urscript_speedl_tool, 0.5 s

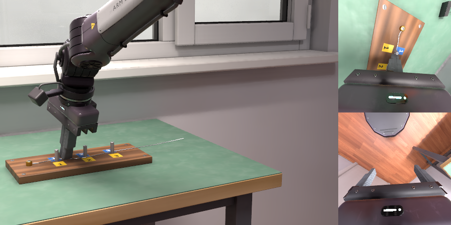R 446 196 834, 0 100 0, -96 0 28, 110. L -208 304 1019, -21 95 23, -65 -32 69, 0. Camera 1154, 0 21 98, 100 0 0

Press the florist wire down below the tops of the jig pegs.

speedl(in_tool([-0.001, 0.002, 0.001, 0.00, 0.00, 0.00]), a=5) # right
rq_move(0) # right
speedl(in_tool([-0.002, 0.042, -0.128, 0.00, 0.01, 0.01]), a=5) # left
rq_move(162) # left
